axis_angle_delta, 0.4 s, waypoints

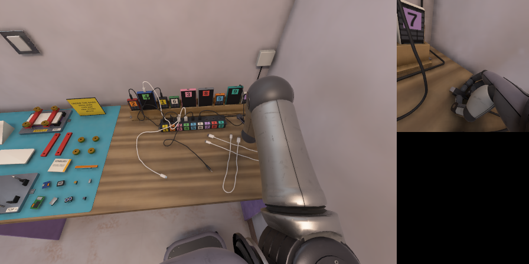R 525 -412 849, 50 -5 -86, 5 -99 9, 5, tips 16 26 90, 15 50 92, 5 37 62, -8 34 55. Base. Head -15 53. Camera 122 -21 1483, 58 -15 -80, -26 -97 0

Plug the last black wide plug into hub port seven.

position: 0.0 0.0 0.8; rotation: -0.39 0.91 -0.11 0.1; gripper: 0.0; thumb: 0.1 1.6 -0.8; index: 0.3 -1.5 -1.0; middle: 0.0 0.0 -0.4; ring: 0.0 0.0 -0.4
